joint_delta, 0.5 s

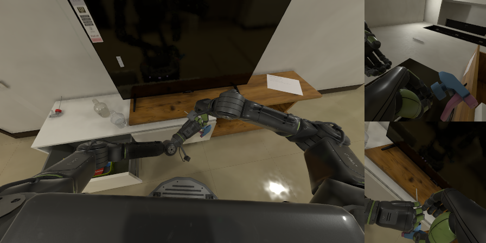R joints 59 37 -67 128 39 -88 58, 417 -69 691, 0 0 -100, 94 35 0, 46, tips 15 16 125, 21 77 125, 4 77 125, -12 77 122, -27 80 109. L joints 40 23 -92 86 91 40 -73, 481 -79 571, 81 -39 -44, -10 64 -76, 0, tips 16 -41 123, 23 -50 125, 4 -47 123, -13 -47 122, -27 -49 109. Torso joints 182. Base. Camera 93 2 1140, 57 2 -82, 4 -100 0

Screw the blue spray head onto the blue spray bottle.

R515509507485554553412501t500500500i500500500m500500500r500500500l500500500 L471518502485428621907500t501484493i497510496m500502499r500500500l500501500 B500500500
